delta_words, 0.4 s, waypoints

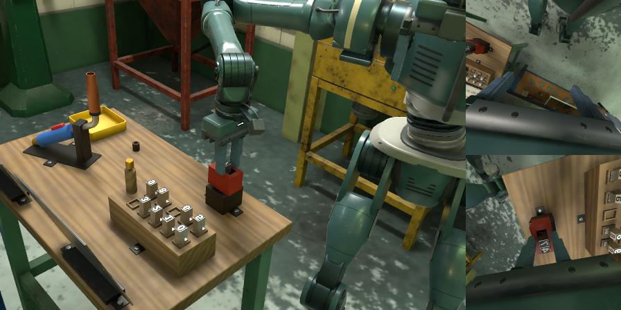R 22 522 775, -1 100 0, -70 0 -71, 31. L 331 262 648, 0 100 0, 88 0 -48, 110. Base. Camera 630, 3 54 84, 100 -6 0

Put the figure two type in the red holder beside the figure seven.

R left 17 up 20 near 18 B500500500
